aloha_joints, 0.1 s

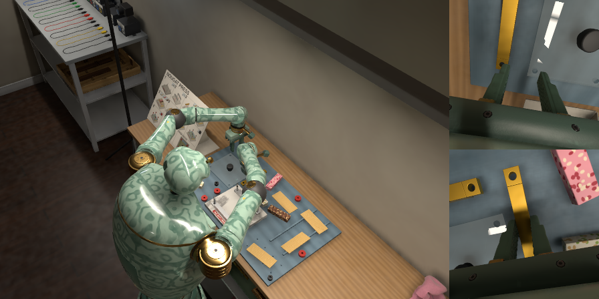R joints 99 -22 -114 42 116 -80 89, 566 133 897, 26 0 -96, 0 -100 0, 19. L joints 97 41 -93 71 122 -103 -28, 595 306 938, 0 0 -100, -100 1 0, 42. Torso joints 299. Base. Camera -317 -775 2354, 43 55 -71, 80 -59 2
[1.692, 0.711, -1.624, 1.232, 2.132, -1.798, -0.497, 0.38, 1.722, -0.388, -1.982, 0.729, 2.030, -1.404, 1.556, 0.18, 0.299, 0.000, 0.000, 0.000]

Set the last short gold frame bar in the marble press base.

[1.688, 0.685, -1.623, 1.206, 2.129, -1.796, -0.498, 0.38, 1.746, -0.376, -1.970, 0.753, 2.041, -1.420, 1.569, 0.10, 0.299, 0.000, 0.000, 0.000]
